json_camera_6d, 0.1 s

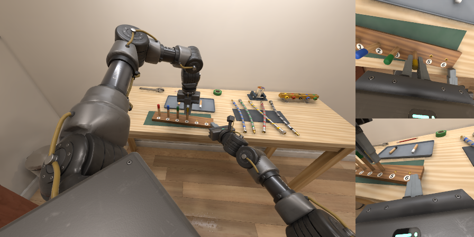R 187 33 733, -20 -35 92, 98 -13 16, 0. L 54 -36 754, 0 76 65, 98 12 -14, 13. Camera 534, 0 -76 -65
{"right": {"position": [0.187, 0.033, 0.733], "rotation": [-0.064, -0.927, -0.368, 0.979, -0.130, 0.159], "gripper": 0.000}, "left": {"position": [0.054, -0.036, 0.754], "rotation": [0.181, -0.637, 0.750, 0.983, 0.119, -0.136], "gripper": 0.013}}

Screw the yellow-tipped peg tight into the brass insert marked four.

{"right": {"position": [0.189, 0.039, 0.738], "rotation": [-0.067, -0.934, -0.351, 0.979, -0.130, 0.157], "gripper": 0.000}, "left": {"position": [0.055, -0.036, 0.756], "rotation": [0.609, -0.509, 0.608, 0.793, 0.396, -0.463], "gripper": 0.008}}
